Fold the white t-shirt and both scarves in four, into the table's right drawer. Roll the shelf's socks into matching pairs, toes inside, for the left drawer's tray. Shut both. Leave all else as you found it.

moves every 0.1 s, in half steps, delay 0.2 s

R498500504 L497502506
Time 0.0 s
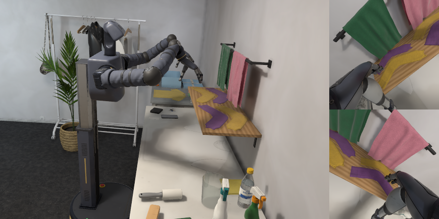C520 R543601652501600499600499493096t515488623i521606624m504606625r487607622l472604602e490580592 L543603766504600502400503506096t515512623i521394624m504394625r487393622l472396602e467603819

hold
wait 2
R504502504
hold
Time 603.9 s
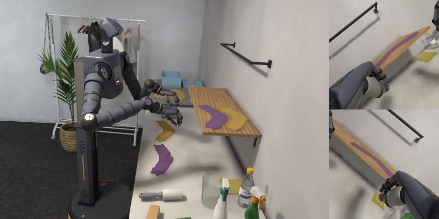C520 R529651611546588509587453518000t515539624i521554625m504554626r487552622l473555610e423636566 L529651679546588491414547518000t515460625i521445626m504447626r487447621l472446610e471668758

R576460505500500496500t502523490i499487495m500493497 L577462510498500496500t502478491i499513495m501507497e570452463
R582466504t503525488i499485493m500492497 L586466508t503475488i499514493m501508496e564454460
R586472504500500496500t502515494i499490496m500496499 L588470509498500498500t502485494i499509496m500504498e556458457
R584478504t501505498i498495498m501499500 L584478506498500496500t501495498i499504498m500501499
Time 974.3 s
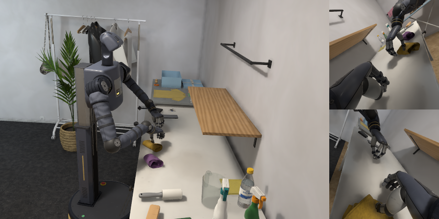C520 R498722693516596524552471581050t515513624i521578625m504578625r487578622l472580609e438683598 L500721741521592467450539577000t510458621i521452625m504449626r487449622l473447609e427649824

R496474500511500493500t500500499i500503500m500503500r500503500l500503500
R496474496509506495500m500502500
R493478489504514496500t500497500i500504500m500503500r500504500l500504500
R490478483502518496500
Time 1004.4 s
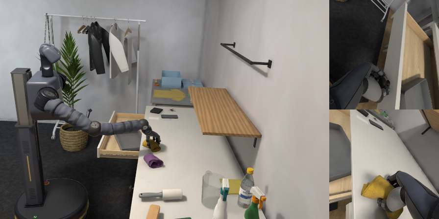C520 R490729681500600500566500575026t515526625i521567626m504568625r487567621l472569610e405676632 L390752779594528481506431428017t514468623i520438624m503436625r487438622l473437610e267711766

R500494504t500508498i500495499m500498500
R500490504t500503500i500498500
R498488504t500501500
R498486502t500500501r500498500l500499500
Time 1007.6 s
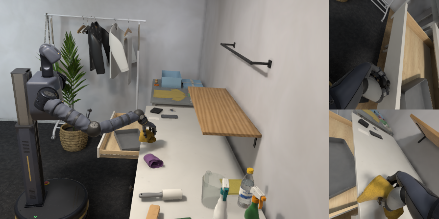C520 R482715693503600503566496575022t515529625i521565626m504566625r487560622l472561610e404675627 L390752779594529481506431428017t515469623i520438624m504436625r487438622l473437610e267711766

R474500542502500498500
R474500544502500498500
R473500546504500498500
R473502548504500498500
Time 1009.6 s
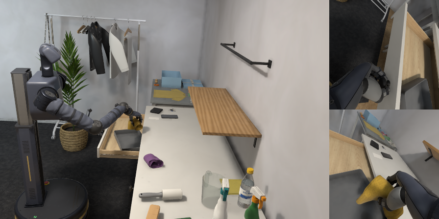C520 R455718748512598513565482574021t515529625i521565626m504566625r487560621l472561610e400685656 L390752779594529481506431428017t515469623i520438624m503436625r487438622l473437610e267711766

R483516547502500498500
R486516545502500496500
R486520543e497510492
R486526541502500498500e497510492
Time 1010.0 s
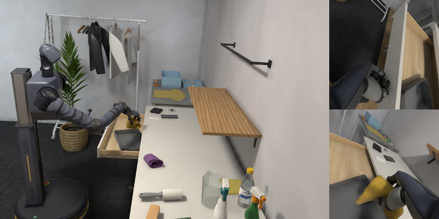C520 R451720757514598515564480574021t515529625i521565626m504566625r487560621l472561610e397686663 L390752779594529481506431428017t515469623i520438624m503436625r487438622l473437610e267711766

R486530541504500498500e501506490
R486534541e503500488
R490534537502500498500e507496487
R491534533502500498500e510496485
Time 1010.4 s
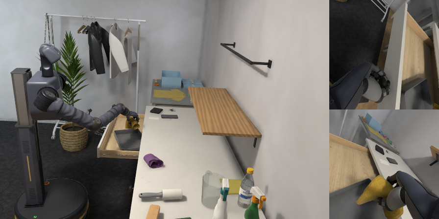C520 R448726765515597517564478574021t515529625i521565626m504566625r487560621l472561610e396685669 L390752779594528481506431428017t515469623i520438624m503436625r487438622l473437610e267711766

R494534524502500498500e510498477
R496534518502500498500e511500473
R499534512e511502471
R501532508e511504467
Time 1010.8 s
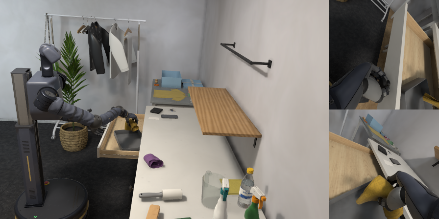C520 R447732770516597519563475573021t515529625i521565626m504566625r487560621l472561610e396683673 L390752779594529481506431428017t515469623i520438624m503436625r487438622l473437610e267711766

R502530504e511506467
R502530504e511506467
R501530506e511504469
R503530506e511504469
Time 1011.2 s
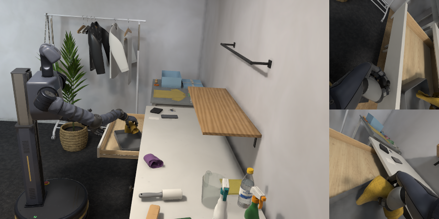C520 R446738770516597519563475573021t515529625i521565626m504566625r487560621l472561610e395683674 L390752779594529481506431428017t515469623i520438624m503436625r487438622l473437610e267711766

R503528506e511504469
R502528504e513504469
R502518504
hold
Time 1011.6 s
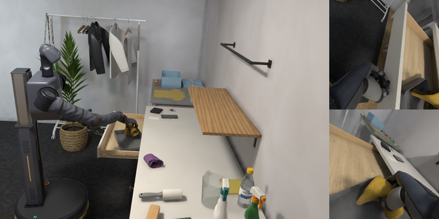C520 R446743770516597519563475573021t515529625i521565626m504566625r487560621l472561610e395683675 L390752779594528481506431428017t515469623i520438624m503436625r487438622l473437610e267711766

hold
hold
R503506506
R507508507
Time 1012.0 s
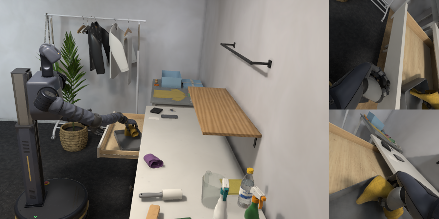C520 R446743770516597519563475573021t515529625i521565626m504566625r487560621l472561610e395683675 L390752779594528481506431428017t515469623i520438624m503436625r487438622l473437610e267711766

hold
hold
hold
hold
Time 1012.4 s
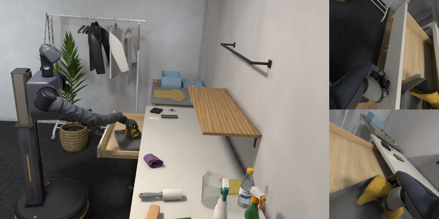C520 R447744770516597519564475573021t515529625i521565626m504566625r487560621l472561610e395682676 L390752779594528481506431428017t515469623i520438624m503436625r487438622l473437610e267711766

hold
R502508502
R500512500
R500516498
R500514498
R498514498
R496512498
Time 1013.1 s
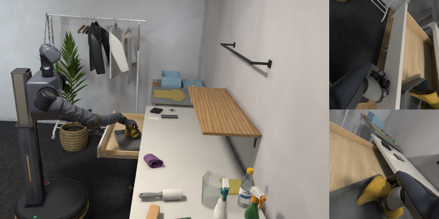C520 R447745769516597519563475573021t515529625i521565626m504566625r487560621l472561610e395684675 L390752779594528481506431428017t515469623i520438624m503436624r487438622l473437610e267711766

R496512496498500500500
R498510496498500502500
R498510496498500502500
R499510494498500502500
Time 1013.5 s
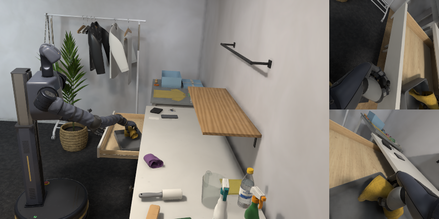C520 R445747767516597518564476573021t515529625i521565626m504566625r487560621l472561610e395685673 L390752779594528481506431428017t515469623i520438624m503436625r487438622l473437610e267711766

R497512492498500502500
R495512493498500502500
R497512494496500504500
R497512494493500505500
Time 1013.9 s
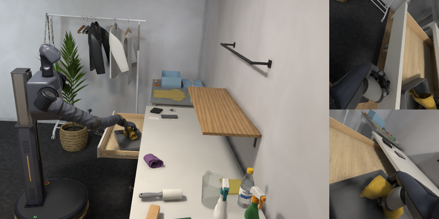C520 R444748765515597517564477574021t515529625i521565626m504566625r487560621l472561610e395686670 L390752779594528481506431428017t515469623i520438624m503436625r487438622l473437610e267711766

R497512494493500505500
R497512494493500505500
R499512494493500505500
R496512496493500505500
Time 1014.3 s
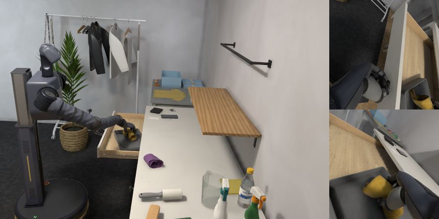C520 R443750762511598513565483574021t515529625i521565626m504566625r487560621l472561610e396685669 L390752779594528481506431428017t515469623i520438624m503436624r487438622l473437610e267711766

R496512496493500505500
R497512494491500505500
R499514494491500505500
R498514496493500505500
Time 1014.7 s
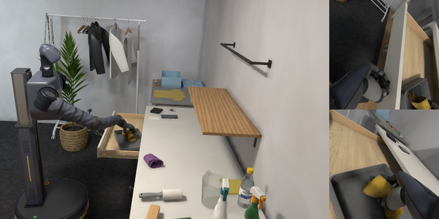C520 R442751760507599509565489575021t515529625i521565626m504566625r487560621l472561610e396684669 L390752779594528481506431428017t515469623i520438624m503436625r487438622l473437610e267711766

R498514498493500505500
R498512498493500505500
R498512496493500505500
R498514496493500505500
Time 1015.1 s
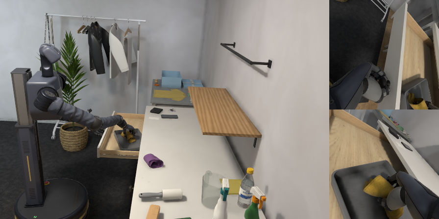C520 R441753758503600504566495575021t515529625i521564626m504566625r487560621l472561610e396684670 L390752779594528481506431428017t515469623i520438624m503436625r487438622l473437610e267711766

R500512500496500504500
R502508502498500502500
hold
hold
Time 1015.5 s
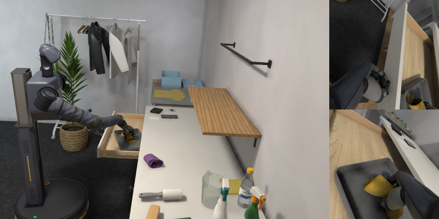C520 R440754757500600500566499576021t515529625i521565626m504566625r487560621l472561610e396684671 L390752779594528481506431428017t515469623i520438624m503436625r487438622l473437610e267711766

hold
hold
R502506504
hold
hold
Li500514496
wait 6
Rt500500499i500500499m500501501r500503500l500503500
R504508504t500498500i500503500m500502500r500507500l500508500
Rt500496500i500504500m500503500r500509500l500508500
Rr500507500l501507500
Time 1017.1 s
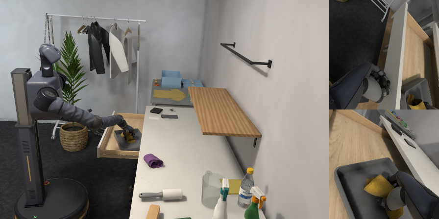C520 R440754756500600500566500575023t515528624i521565625m504566626r487563621l472564610e396684671 L390752779594529481507431428017t515469623i521438624m503436624r487438622l473437610e267711766

Ri500504500
hold
hold
Rt500498500i500504501m500502500r500501500l500502500
Ri499505501m500503500
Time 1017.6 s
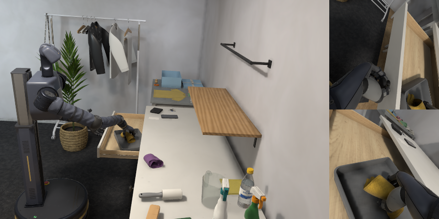C520 R440754756500600500566500575030t515524625i521569625m504569625r487570621l473572610e396684671 L390752779594529481507431428017t515469623i521438624m503436624r487438622l473437610e267711766

R503506506t500499500
hold
Rt500498500i500505500m500502500r500502500l500502500
Ri501506500
R503506506
hold
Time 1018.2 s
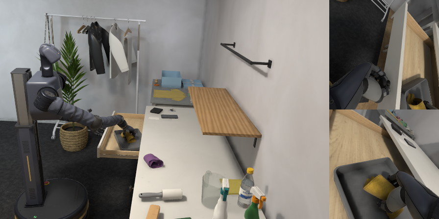C520 R440754756500600500566500575036t515522625i520573625m504572625r487572621l473574610e396684671 L390752779594529481507431428017t515469623i521438624m503436624r487438622l473437610e267711766

Rt500497499i500505500m500503500r500503500l500503500
R503506508t500497499
Rt500495500i500507500m501505500r500505500l500505500
R505506509i500506500
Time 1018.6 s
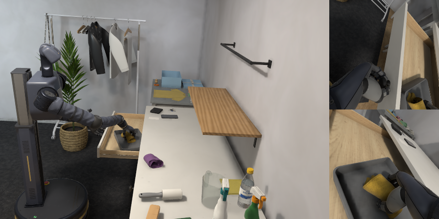C520 R441754757500600500566500575041t515520624i521576625m504575625r487574622l473576610e396683671 L390752779594529481507431428017t515469623i521438624m503436624r487438622l473437610e267711766

R507506511t500495500i501508500m500506500r501505500l500505500
R507506511t500497500i501507500
R507506511t500495500i501508500m500507500r500505500l500505499
hold
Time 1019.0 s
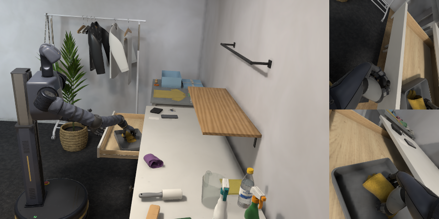C520 R441754758500600500566500575052t515515624i521582625m504580625r488580622l473582610e396683673 L390752779594529481507431428017t515469623i521438624m503436624r487438622l473437610e267711766

R505506509t500495500i500507500m500507500r500505500l500503500
R505508509m500503500
R505506509t500494500i499507500m500504500r500506500l500506500
hold
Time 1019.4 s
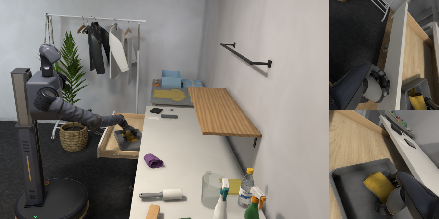C520 R442755758500600500566500575063t515510624i522589625m504587625r488585622l472586609e395683674 L390752779594529481507431428017t515469623i521438624m503436624r487438622l473437610e267711766

Rm500503500
Rm500501500
Rt500496500i500504500m500504501r500503500l500503499
R503506506i500503500m500504501r500503500
Rm500504500
Ri500499500
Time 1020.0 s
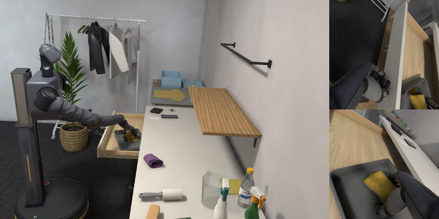C520 R442754759500600500566500575074t515504624i521595625m504590625r487590622l472592608e395683675 L390752779594529481507431428017t515469623i521438624m503436624r487438622l473437610e267711766

Rt500496500i500502500m499506500r500504500l500503499
hold
hold
hold
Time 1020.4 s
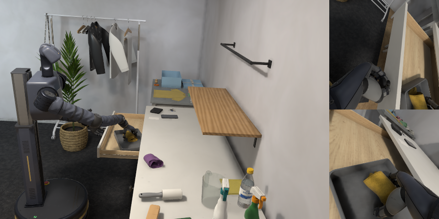C520 R442754759500600500566500575083t515499624i521597625m504596626r487594622l472595607e395683675 L390752779594529481507431428017t515469623i521438624m503436624r487438622l473437610e267711766

Rt500497500i500503500m501502500r500503500l500503499
Rm501501500
Rt500495500i501506500m501503500r500506500l500505498
Ri500502500
R503504506
Ri500498501
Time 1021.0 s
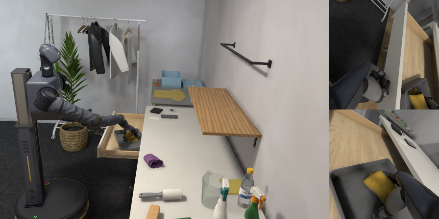C520 R442755759500600500566500575094t514493624i521603625m504600626r487601622l472600605e395683675 L390752779594529481507431428017t515469623i521438624m503436624r487438622l473437610e267711766

Rt501499500i500500501m500502500r500501500l500502499
hold
Rt500498500i500501500m500502500r500502500l500503499
R504504504
R504502504
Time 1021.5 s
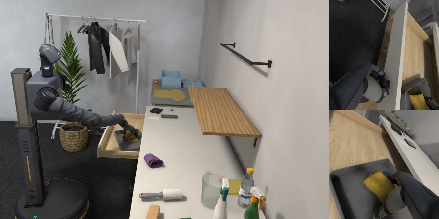C520 R442754759500600500566500575096t515491624i521602626m504602626r487603622l472601604e395683675 L390752779594529481507431428017t515469623i521438624m503436624r487438622l473437610e267711766

R504498504
R501494506
R501490506
R501486506e524490456
